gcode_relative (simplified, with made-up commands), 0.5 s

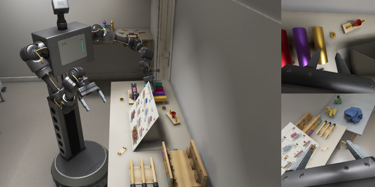R 555 -199 1198, 73 -6 -68, -8 -100 0, 106. L 507 415 995, 45 -3 -89, 37 -91 21, 45. Base. Camera 1453 -922 1968, -53 66 -53, 78 63 0

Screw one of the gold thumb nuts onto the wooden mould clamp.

T2 G91 G1 X88.6 Y-3.8 Z-24.2 A-0.6 B17.4 C31.5 S44.9
